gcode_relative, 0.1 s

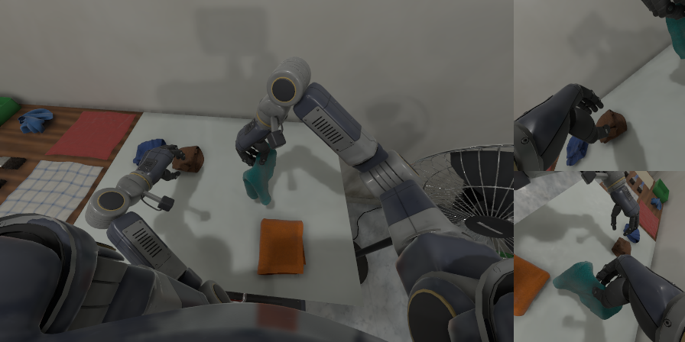R 412 28 1002, 0 -28 -96, 0 96 -28, 4, tips 16 40 123, 21 60 126, 3 59 126, -13 53 121, -28 54 109. L 422 281 938, 49 -7 -87, -86 13 -50, 36, tips 15 -21 124, 21 -72 126, 4 -72 125, -12 -73 122, -27 -75 110. Base. Head 5 57. Camera 103 6 1432, 54 5 -84, 9 -100 0

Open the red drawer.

T1 G91 G1 X0.0 Y0.0 Z0.0 A0.0 B0.0 C0.0 S0.0
T2 G91 G1 X0.0 Y0.0 Z0.0 A0.0 B0.0 C0.0 S35.7
